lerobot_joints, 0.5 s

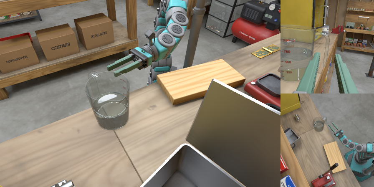R joints -21 -8 -6 33 85 -16 113, 496 -96 977, 82 -57 0, -57 -82 0, 30. Torso joints 207. Camera 955 125 1362, -68 -20 -70, -27 96 -1
{"j1.pos": -20.6, "j2.pos": -8.5, "j3.pos": -6.0, "j4.pos": 33.5, "j5.pos": 85.4, "j6.pos": -16.3, "j7.pos": 113.4, "grip.pos": 38, "t1.pos": 206.8}

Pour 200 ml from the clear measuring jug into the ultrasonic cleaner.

{"j1.pos": -10.3, "j2.pos": -6.7, "j3.pos": -4.3, "j4.pos": 32.3, "j5.pos": 77.0, "j6.pos": -14.2, "j7.pos": 118.0, "grip.pos": 38, "t1.pos": 206.8}
